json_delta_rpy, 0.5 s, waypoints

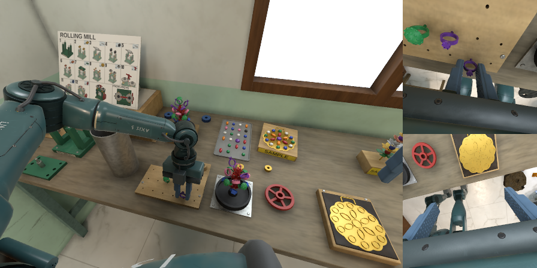R 377 -299 286, 0 0 -100, 0 -100 0, 110. L 373 157 38, -27 -1 -96, 2 -100 0, 22. Base. Head 16 41. Camera 110 23 544, 72 20 -66, 27 -96 0

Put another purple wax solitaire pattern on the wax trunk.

{"right": {"rotation": {"roll": 0.0, "pitch": 0.1, "yaw": 0.0}}, "left": {"position": {"x": 1.0, "y": -5.1, "z": 38.4}, "rotation": {"roll": -1.4, "pitch": -3.7, "yaw": -4.2}, "grip": 0.19}, "base": {"forward": 0.1, "left": -0.1, "turn_left": 0.0}}
